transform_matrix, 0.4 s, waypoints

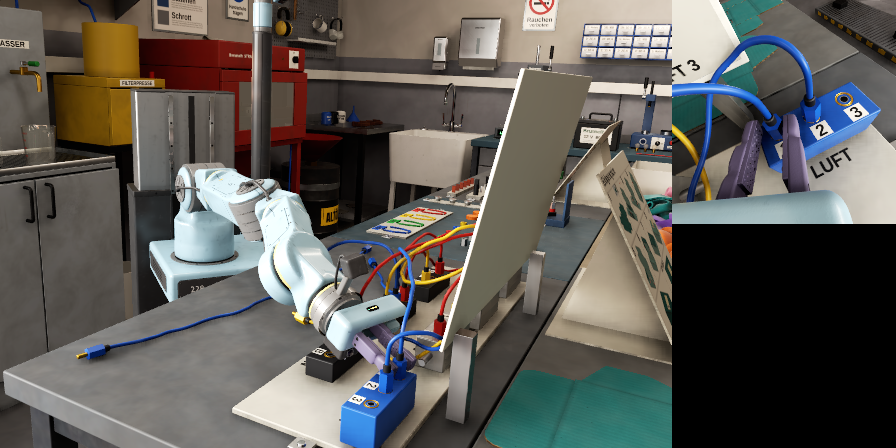R 960 -2 67, 90 26 -36, 27 -96 -1, 22. Camera 1506 -349 393, -87 43 -24, 43 90 4
matrix: 0.344 0.272 0.899 0.960 0.089 -0.962 0.257 -0.002 0.935 -0.008 -0.356 0.067; gripper: 0.022

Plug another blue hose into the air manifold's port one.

matrix: 0.340 0.272 0.900 0.956 0.089 -0.962 0.257 -0.004 0.936 -0.008 -0.351 0.071; gripper: 0.031
